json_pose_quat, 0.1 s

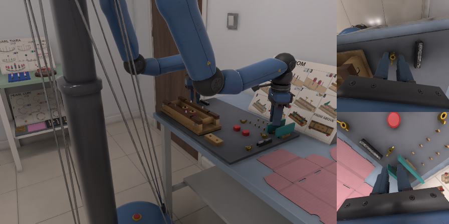R 537 -254 88, 0 0 -100, 57 82 0, 22. L 483 201 40, 0 0 -100, 95 -32 0, 22. Base. Camera -270 -829 515, 46 80 -39, 86 -51 -2
{"right": {"position": [0.537, -0.254, 0.088], "rotation": [0.000, -0.297, -0.955, 0.000], "gripper": 0.022}, "left": {"position": [0.483, 0.201, 0.040], "rotation": [0.001, -0.813, -0.582, -0.001], "gripper": 0.022}, "base": [0.000, 0.000, 0.000]}

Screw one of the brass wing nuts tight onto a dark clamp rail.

{"left": {"position": [0.482, 0.201, 0.036], "rotation": [0.000, -0.813, -0.582, -0.002]}}
